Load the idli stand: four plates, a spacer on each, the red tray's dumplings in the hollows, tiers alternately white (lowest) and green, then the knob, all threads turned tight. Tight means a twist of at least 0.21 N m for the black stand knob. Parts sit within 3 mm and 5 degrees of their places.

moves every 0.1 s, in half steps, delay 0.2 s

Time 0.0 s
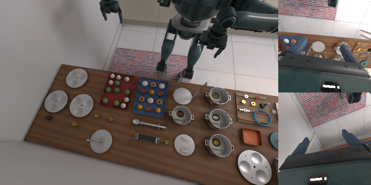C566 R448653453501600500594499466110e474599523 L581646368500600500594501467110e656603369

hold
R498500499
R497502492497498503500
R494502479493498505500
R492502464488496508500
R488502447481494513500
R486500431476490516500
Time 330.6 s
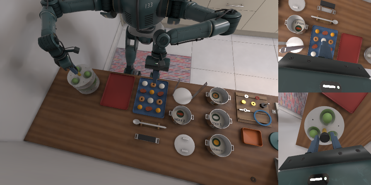C566 R396655357500600500555500417037e374608429 L511647328489586451402500522000e589602375

hold
hold
hold
hold
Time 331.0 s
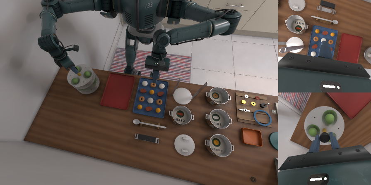C566 R396655357500600500563500422031e374608429 L511647328489586451402500522000e589602375

hold
R499500502500530500493
R499500502501574498504
R499500502501602498500
R500500500501612498500e503488500
R500500500503612500500
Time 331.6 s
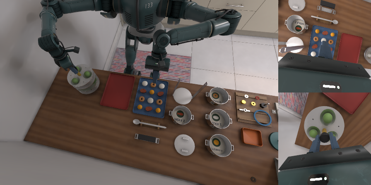C566 R396655357500600500543500409030e374608429 L511647328489587451402500522000e589602375

R500500500501616498500
R500500500503614497500
R500500500503614497500
R500500500503614497500e503488503
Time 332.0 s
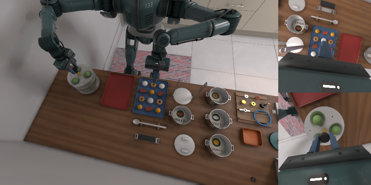C566 R396655357500600499463499407030e374606429 L511647328489586451402500522000e589602375

R500500500503614497500
R500500500503614497500
R500500500501612498500
R500502500501614498500
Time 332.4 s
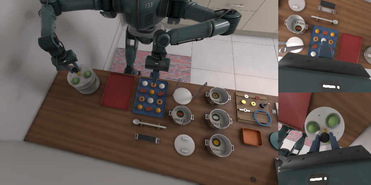C566 R396655357500600500406500465030e375605429 L511647328489587451402500522000e589602375

R500502500503612497500e503488503
R500502500501614496500
R500502500500614497500
R500502500500612497500
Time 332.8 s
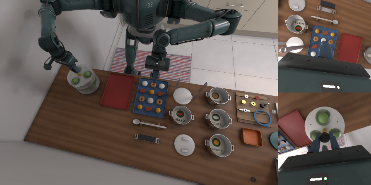C566 R396655357500600500411499545030e375603429 L511647328489586451402500522000e589602375

R500502500500612497500
R500502500500614497500e504486501
R500502500501614498500
R500502500501612498500
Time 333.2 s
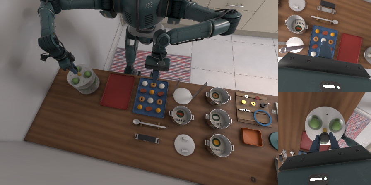C566 R396655357500600500471500596030e375602430 L511647328489586451402500522000e589602375

R500502500501614498500
R500502500501586498500
R500502500501542498500
hold
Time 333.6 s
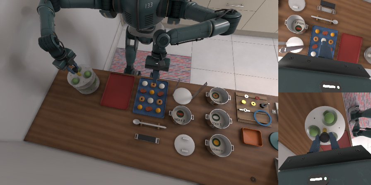C566 R396655357500600499551501586030e376599430 L511647328489586451402500522000e589602375

hold
R500502500501500498510
R500502500501500498507
R500500500
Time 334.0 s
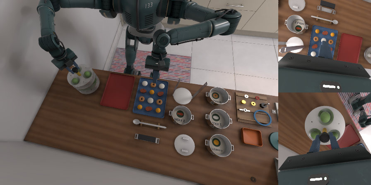C566 R396655357499600499566501575030e376599430 L511647328489586451402500522000e589602375

hold
R500498500500488500500
R500500500500450500500
R500500500499410502500e498504499
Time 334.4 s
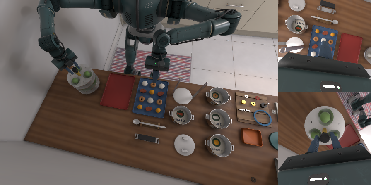C566 R396655357500600500566500575037e376599430 L511647328489586451402500522000e589602375

R500500500499390502500
R500500500499386502500
R500502500499386502500
R500500500499386502500
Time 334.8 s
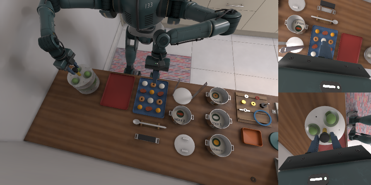C566 R396655357500600500518500598037e376600430 L511647328489586451402500522000e589602375

R500500500499386502500e500504497
R500500500499388502500
R500500500499386502500
R499500502499386502500
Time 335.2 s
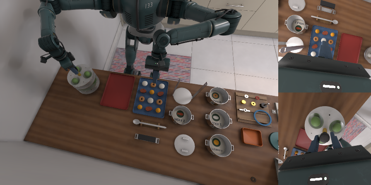C566 R396655357500600500440500580037e375602430 L511647328489587451402500522000e589602375

R499500502499386502500
R500500500499386502500e500504497
R501500498499388502500
R501500498499386502500
